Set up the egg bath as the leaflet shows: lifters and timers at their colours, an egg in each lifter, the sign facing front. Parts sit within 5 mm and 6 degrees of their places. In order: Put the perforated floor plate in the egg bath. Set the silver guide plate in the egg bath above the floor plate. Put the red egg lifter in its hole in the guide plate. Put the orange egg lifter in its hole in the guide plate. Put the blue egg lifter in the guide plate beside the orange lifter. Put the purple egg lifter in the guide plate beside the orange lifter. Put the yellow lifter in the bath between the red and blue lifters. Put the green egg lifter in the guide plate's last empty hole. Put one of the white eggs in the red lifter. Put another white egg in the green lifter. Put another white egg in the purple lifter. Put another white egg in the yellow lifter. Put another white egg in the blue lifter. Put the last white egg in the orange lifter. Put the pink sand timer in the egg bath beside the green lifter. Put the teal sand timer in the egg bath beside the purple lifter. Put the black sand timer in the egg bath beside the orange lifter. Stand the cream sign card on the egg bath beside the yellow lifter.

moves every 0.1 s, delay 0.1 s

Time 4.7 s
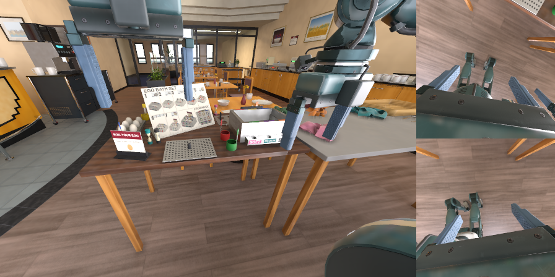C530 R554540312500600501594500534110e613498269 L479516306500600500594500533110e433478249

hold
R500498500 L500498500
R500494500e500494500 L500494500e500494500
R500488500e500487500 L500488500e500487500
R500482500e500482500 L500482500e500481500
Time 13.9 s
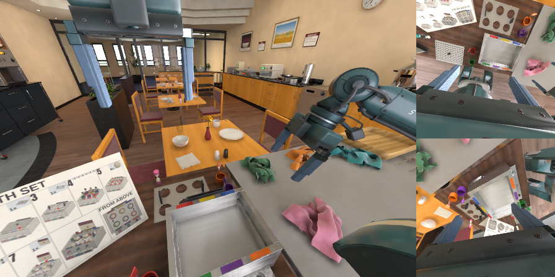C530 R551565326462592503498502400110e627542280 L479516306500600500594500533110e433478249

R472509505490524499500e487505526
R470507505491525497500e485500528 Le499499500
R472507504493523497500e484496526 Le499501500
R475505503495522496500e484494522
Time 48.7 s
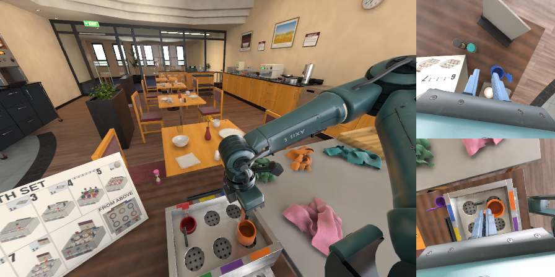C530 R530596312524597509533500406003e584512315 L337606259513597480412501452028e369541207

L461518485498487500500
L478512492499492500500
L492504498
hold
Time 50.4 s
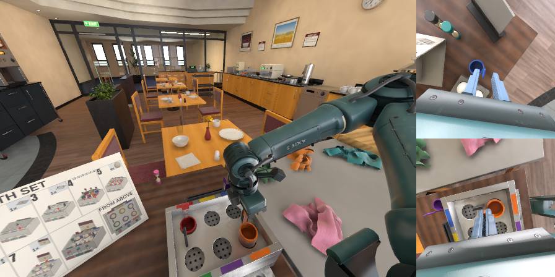C530 R532601313523597508532500405003e588518317 L321613252517597481424501435028e369543218

R501521500e496515507 L501520503499500501500
R500519500e498517507 L500523503
R499511500e500512504 L500519502500500500472
R500505500e501508502 L500511500
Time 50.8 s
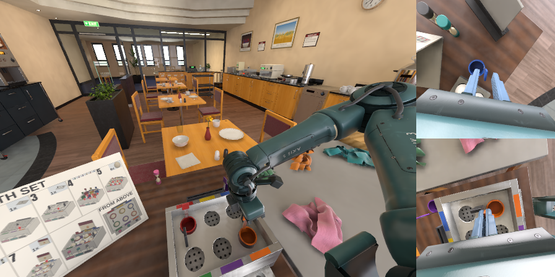C530 R532607313523597508532500405003e587523319 L321620253517596480424499435028e369545220

R500502500500500500519
hold
hold
hold
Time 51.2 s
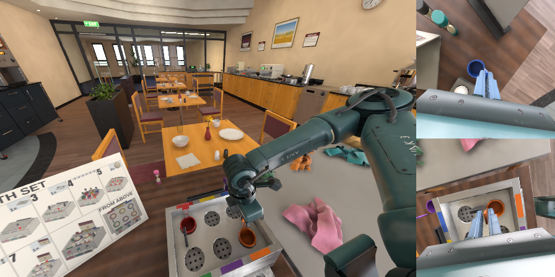C530 R532609313523597508532500405018e587525319 L321623253517597480424500435004e369547221

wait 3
R500499500
R500495500
R500480500
R501464500
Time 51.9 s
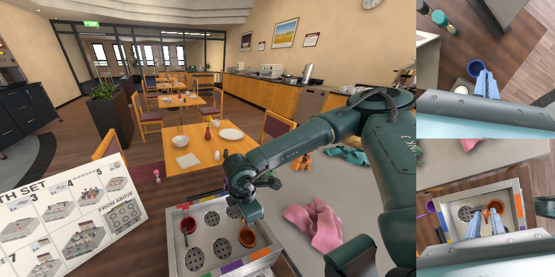C530 R532608313523597508532500405022e587525319 L321623253517597480424500435003e369547221

R506450502499500503500
R513443506498500505500e536488471
R521444510496500508500e545497464
R527450513495500510500
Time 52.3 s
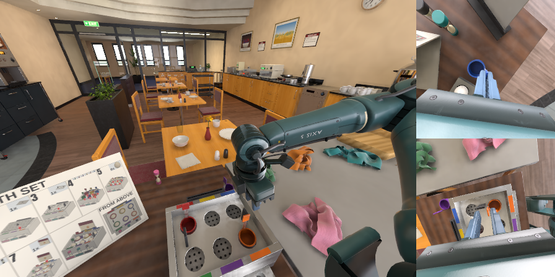C530 R535588314519598508532501405022e598519311 L321623253517597480424500435003e369547221

R532464516495500512500
R533479516495500512500
R522491510497500508500
hold
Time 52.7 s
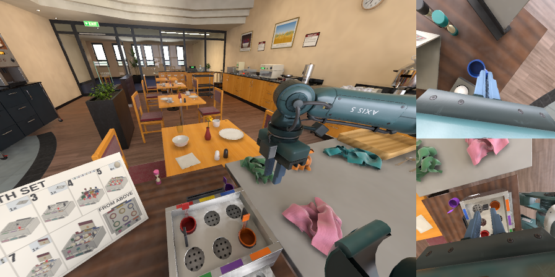C530 R547572321502600501532500405022e616528296 L321622253517597480424500435003e369547221

hold
hold
L500483500
L499463502500500501500
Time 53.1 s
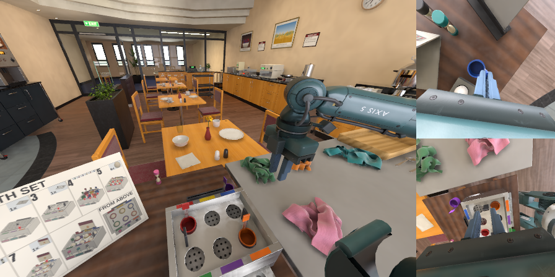C530 R549571322500600500532500405022e618530294 L321622253517597480424500435003e369547221

L495448507502500504500
L490442512503500508500
L484441520505499513500
L478446528507499517500
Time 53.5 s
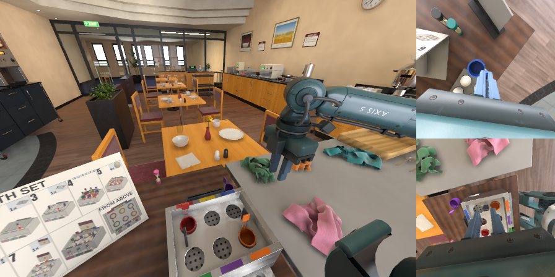C530 R549571322500600500532500405022e617530294 L318602256510598483424497435003e369540217

L474459534508500520500
L473474534508501521500
L482487523506501514500
L494496508
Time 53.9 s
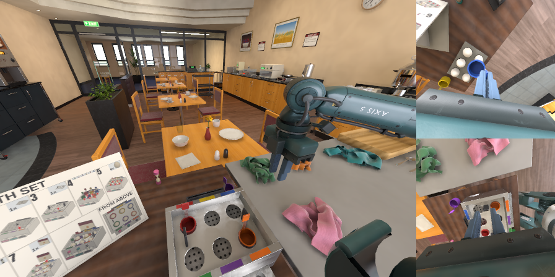C530 R549571321500600500532500405022e617530294 L308584270483598494427483434003e370534219

L499500501
hold
B500500499
B497498490
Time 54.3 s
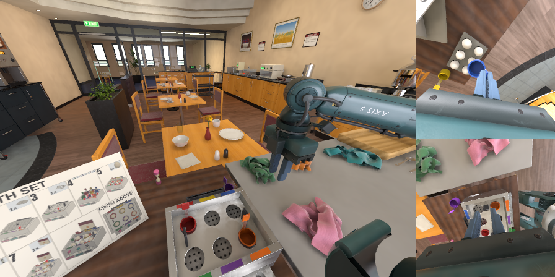C530 R549571322500600500532500405022e617530294 L306583272479598496427482434003e370534219

B493495475
B489492458
R502500500 B486490444
B484488436
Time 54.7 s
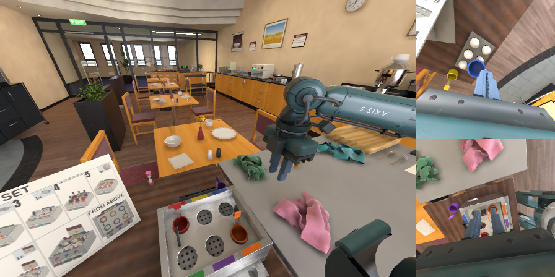C530 R549571322500600500532500405022e618530294 L306583272479598496427482434003e370534219

B483488434
B484489439
B487491449
B491493463
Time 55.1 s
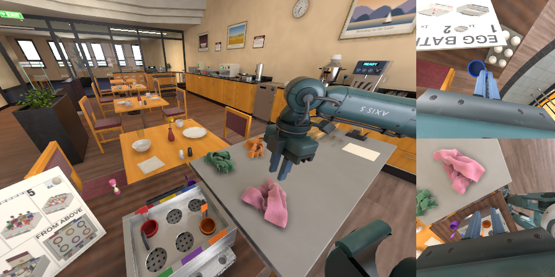C530 R549571322500600500532500405022e617530294 L306583272479598496427481434003e369534219

B496497481
hold
hold
hold
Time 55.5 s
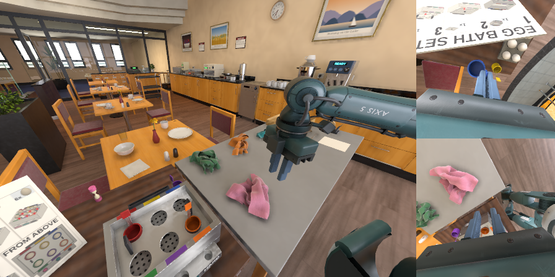C530 R549571322500600500532500405022e617530294 L306583272479598496427481434003e369534219

hold
hold
hold
L500497500
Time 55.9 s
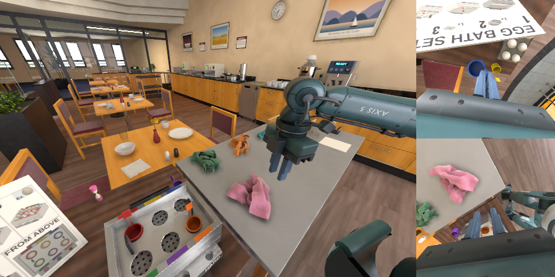C530 R549571322500600500532500405022e617530294 L306583272479598496427482434003e369534219

L503480501500501500500
L507461503500502499500
L518448507499504498500
L528445511498507498500
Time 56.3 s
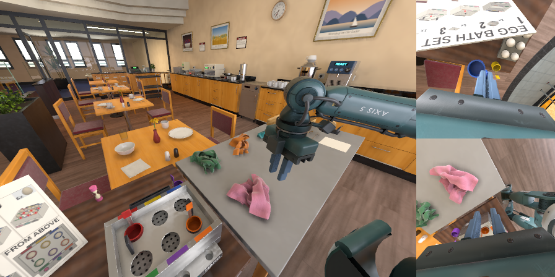C530 R549571322500600500532500405022e618530294 L308575272479598497426482435003e370531220

L539448516497511497500
L547456519496513495500
L553463522496514495500
L557470523496515495500e507483508
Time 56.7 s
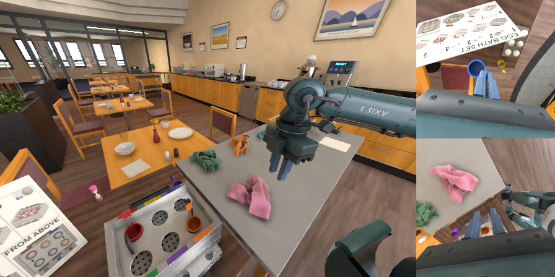C530 R549571322500600500532500405022e617530294 L323553279483599496417484447003e372523222

L560477524496516495500e507484510
L562481525496517495500e509481513
L562486526495518495500e512479514
L563490526495518495500e514478517
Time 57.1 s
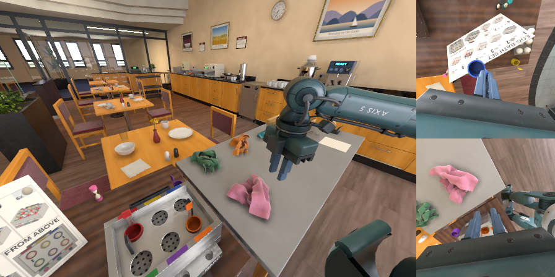C530 R549571322500600500532500405022e617530294 L348542289488599493406487469003e375516226

L564494526496517496500e514482520
L564497526496518496500e517481521
L563501526496518496500e519481525
L564503527496518497500
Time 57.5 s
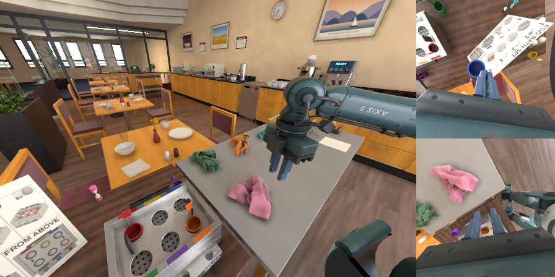C530 R549571322500600500532500405022e617530294 L375539300492599489401491496003e382507234

L564506526496518497500
L562509526496518498500
L561511526496517498500
L561514525497517498500e528497535
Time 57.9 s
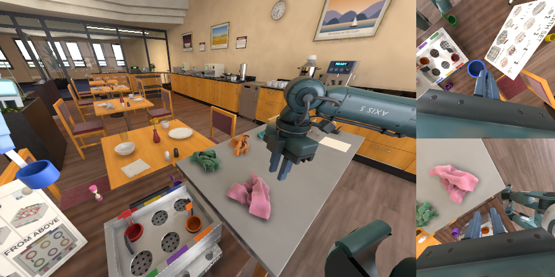C530 R549571322500600500532500405022e617530294 L402541311491598485403495523003e391503248

L560517525497518499500e531499535
L558519525497517499500e533503536
L558523525497517499500e535507536
L557527525498517500500
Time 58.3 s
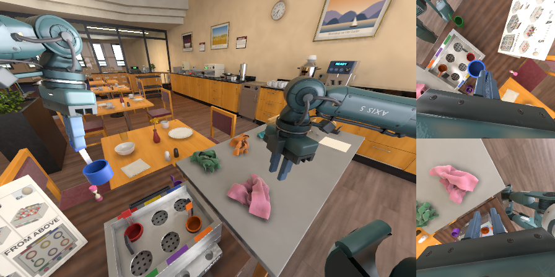C530 R549571322500600500532500405022e617530294 L428548322488598482412498547003e404503263

L554530524499516500500
L552535523499515500500
L548540521499514501500
L544545519499513501500
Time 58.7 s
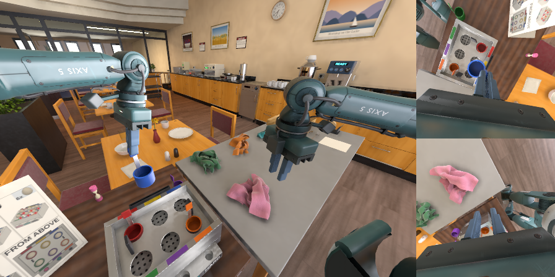C530 R549571322500600500532500405022e617530294 L452561332484597482426500567003e421509278

L537552517500511501500
L529557514500509500500
L518553509500506500500
L508544505
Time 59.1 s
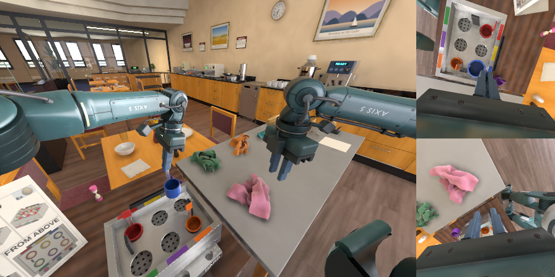C530 R549571322500600500532500405022e617530294 L468583339480597484438500579003e435522287

L502525502
hold
hold
hold
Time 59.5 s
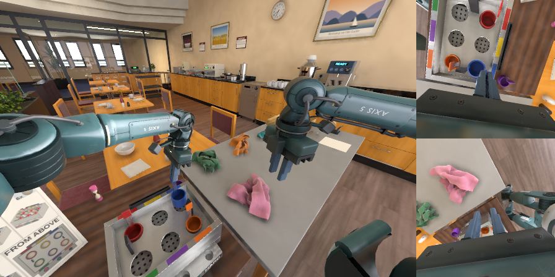C530 R549571322500600500532500405022e617530294 L471595340479597484440500580003e438528289

hold
hold
L502507502500501500500
L504513504
L503512503
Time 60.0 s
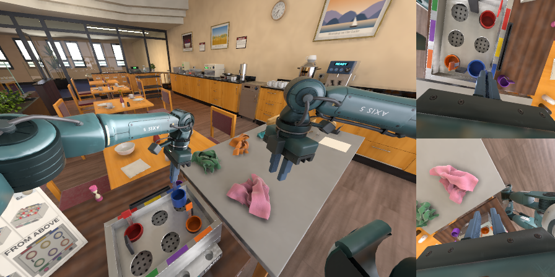C530 R549571322500600500532500405022e617530294 L471596340479597485440500580003e438529290

L501506502
L500505500
L500506500
hold
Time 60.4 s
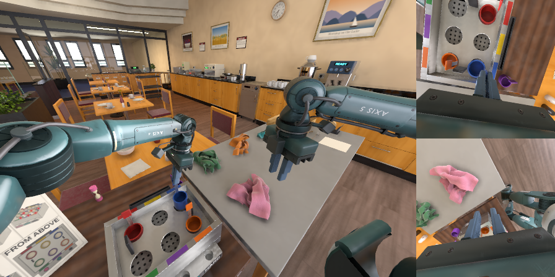C530 R549571322500600500532500405022e617530294 L472599341479597485441500581003e439532290

L500501500
L500500500
hold
L500502500
L500512500
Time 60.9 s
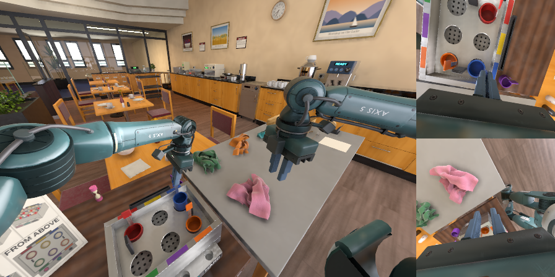C530 R549571322500600500532500405022e617530294 L472601341479597485441500581003e439532290

L500521500
L500519500
L500511500
L500505500
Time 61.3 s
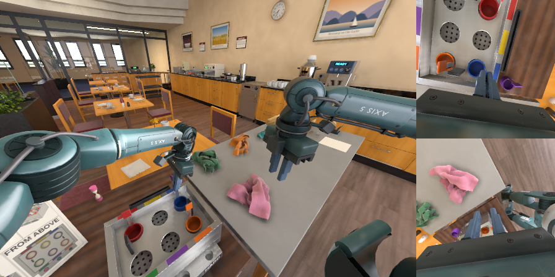C530 R549571322500600500532500405022e617530294 L472607341479597485441500581003e440536291

L500502500500500500519
hold
hold
hold
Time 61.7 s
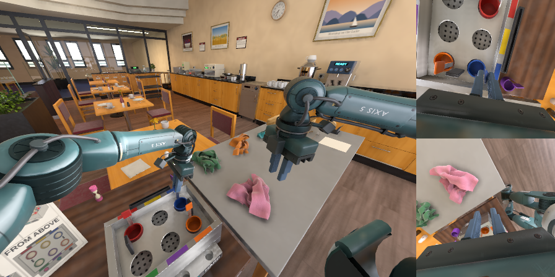C530 R549571322500600500532500405022e617530294 L472609341479597485441500581016e440537291

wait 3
L500499500
L500495500
L499481499
L497466497500500499500
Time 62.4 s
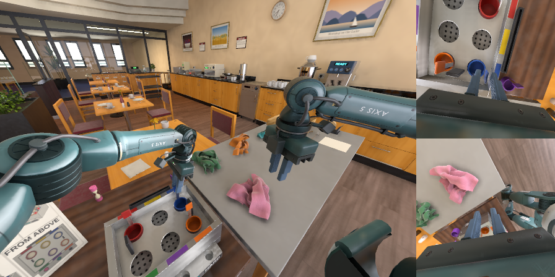C530 R549571322500600500532500405022e617530294 L472608341479597485441500581022e440536291

L488458487500500498500
L477457476501500498500
L469461467502500497500
L465468462502500497500
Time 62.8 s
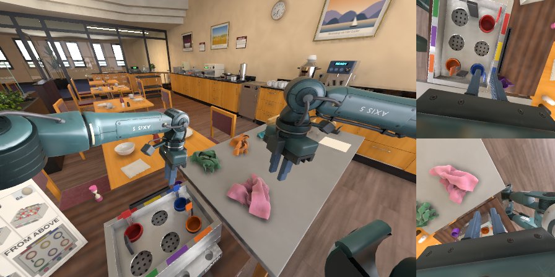C530 R549571322500600500532500405022e617530294 L466591336481597486441500581022e429525287

L462474459502500497500
L460478458502500496500e447480460
L459481457502500496500
L459483456502500497500
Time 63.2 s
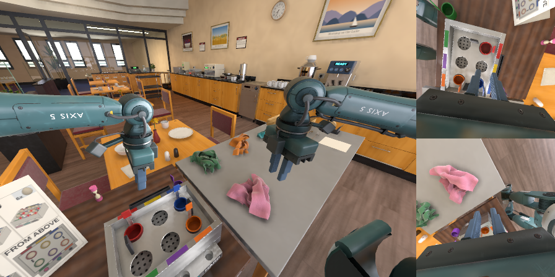C530 R549571322500600500532500405022e617530294 L451579319486599490441500581022e405514272

L459485456502500497500
L459487456501500496500
L458489455501500496500
L458491455502500496500e467514437
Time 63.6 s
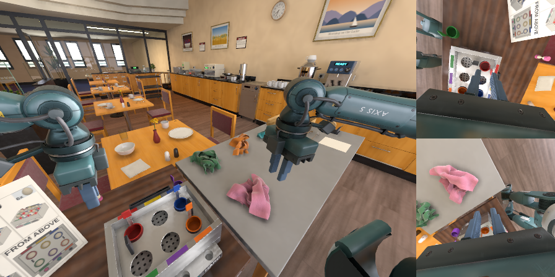C530 R549571322500600500532500405022e617530294 L433572300492599494441500581022e385513250

L458493455502500497500e472519435
L459496455502500497500e477527435
L461503459501500497500
L467509465501500497500
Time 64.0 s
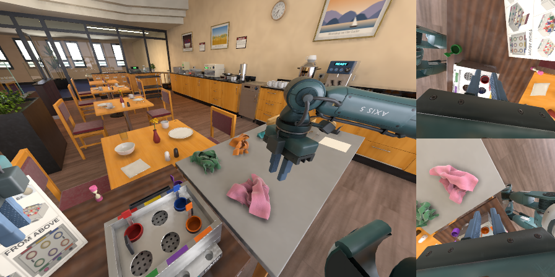C530 R549571322500600500532500405022e617530294 L416569281497600499441500581022e373522222

L480507478
hold
hold
L500501501
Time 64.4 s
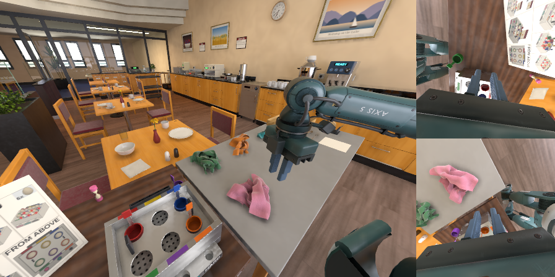C529 R549571322500600500532500405022e618530294 L407571272501600500441500581022e370531208

hold
hold
L499500500
hold
hold
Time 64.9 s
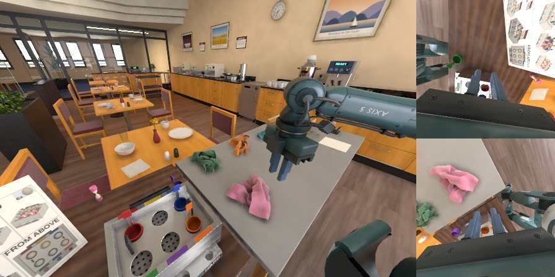C530 R549571322500600500532500405022e617530294 L407571272500600500441500581022e370531208

hold
R485503508500505501506
R468506516500511502500
R455509522499515503500
R449511526499517505500
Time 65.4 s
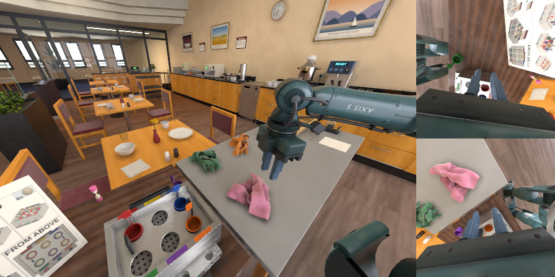C530 R542573325499600500524500403028e613526299 L407571272500600500441500581022e370531208

R445513528500518505500
R445514528501518505500e456485528
R445515528501519505500
R445515528501519505500
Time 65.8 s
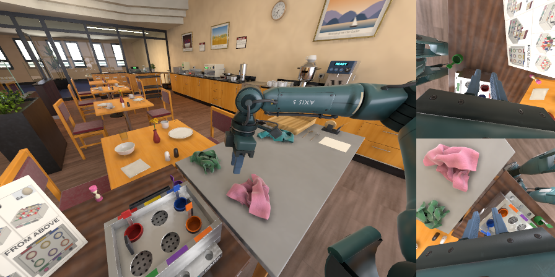C530 R520578336492600500499500400028e595519312 L407571272500600500441500581022e370531208

R446516528502518505500
R446517528502518505500
R446519528502518505500
R447521528503518505500
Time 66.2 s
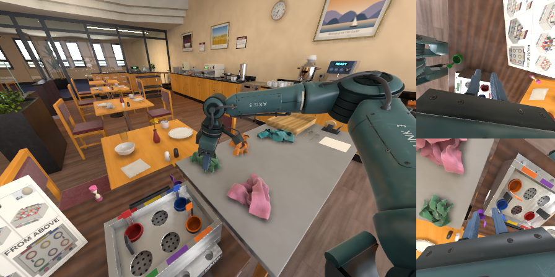C530 R497585348486599504472500404028e575518322 L407571272500600500441500581022e370531208

R449523527503518505500e448510510
R450525527503518504500
R453530526503517504500
R457535523503515504500
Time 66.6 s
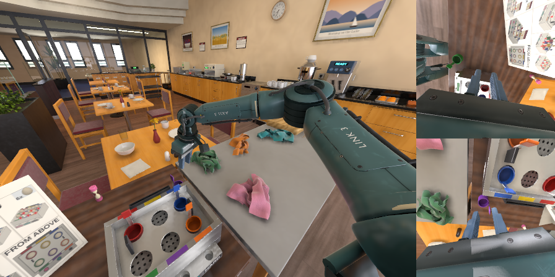C530 R474594359482598510448500415028e552523327 L407571272500600500441500581022e370531208

R468537518503511503500
R480536512503507501500
R491523506
R497508502501501501500
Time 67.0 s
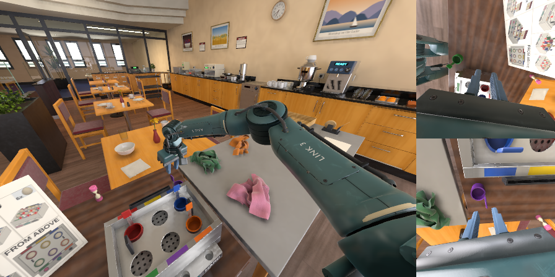C530 R460610367481597516434500424028e536535327 L407571272500600500441500581022e370531208

hold
hold
R498512499500499500500
R497523499
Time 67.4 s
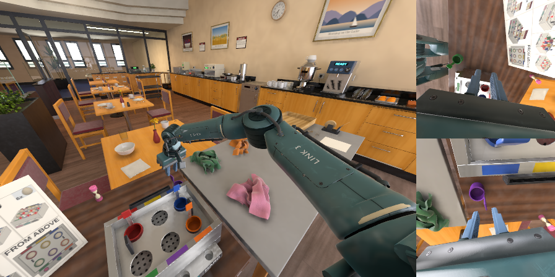C530 R459612367480597517434500425028e535536327 L407571272500600500441500581022e370531208

R497526499500499500500
R499520500
R500512499
R500504500
